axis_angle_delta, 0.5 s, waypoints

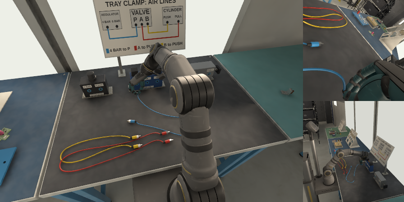R 512 105 56, 0 0 -100, -9 100 0, 3, tips 14 34 103, 18 47 104, 4 51 105. Base. Head -12 49. Camera 16 143 555, 64 -14 -75, -21 -98 0

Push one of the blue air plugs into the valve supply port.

position: 0.4 0.0 0.0; rotation: 0.03 0.04 -1.00 2.0; gripper: 0.0; thumb: -0.1 0.1 0.2; index: -0.1 -0.3 0.1; middle: 0.0 -0.5 0.0
base: 0.0 0.0 0.0
